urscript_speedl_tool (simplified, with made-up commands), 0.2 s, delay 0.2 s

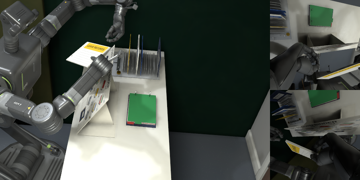R -104 1030 1292, -48 14 87, 34 94 4, 1, tips 15 35 124, 24 50 125, 7 52 124, -10 42 56, -22 42 51. L -45 1048 1506, -64 32 -70, -45 -89 1, 6, tips 15 -36 124, 24 -57 125, 7 -57 125, -10 -42 59, -22 -41 53. Base. Camera 1383, 6 68 73, 100 -9 0

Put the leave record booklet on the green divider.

right: speedl(in_tool([0.136, 0.033, -0.158, -0.24, 1.02, -0.16]), a=5)
right: rq_move(254)
right: set_thumb([0.005, 0.001, -0.003])
right: set_index([0.000, 0.000, 0.000])
right: set_middle([0.000, 0.000, 0.000])
right: set_ring([0.000, 0.000, 0.000])
right: set_little([0.000, 0.000, 0.000])
left: speedl(in_tool([-0.017, -0.159, -0.182, 0.80, -0.65, -0.08]), a=5)
left: rq_move(237)
left: set_thumb([0.000, 0.000, 0.000])
left: set_index([0.000, 0.000, 0.000])
left: set_middle([0.000, 0.000, 0.000])
left: set_ring([0.000, 0.000, 0.000])
left: set_little([0.002, 0.002, 0.007])
set_base([0.000, 0.000, 0.00])
